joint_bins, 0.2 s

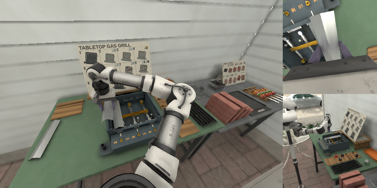R joints 54 102 -76 113 -73 98 -112, 672 33 1041, 0 0 -100, 11 99 0, 55. Torso joints 638. Base. Head -19 38. Camera 252 -28 1442, 75 -25 -62, -32 -95 0

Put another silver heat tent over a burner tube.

153 130 126 128 130 125 94 106 128 128 128 128 128 128
